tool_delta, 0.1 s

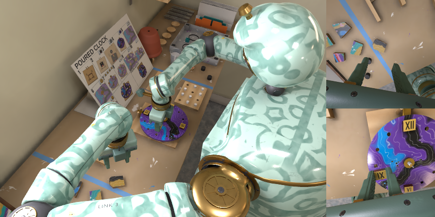R 51 776 597, 2 100 1, 30 -1 95, 23. L -81 710 399, -1 100 0, 92 1 39, 50. Base. Camera 867, 6 75 66, 100 -9 0

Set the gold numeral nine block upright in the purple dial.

R504489517501501510492 L500500500 B500500500
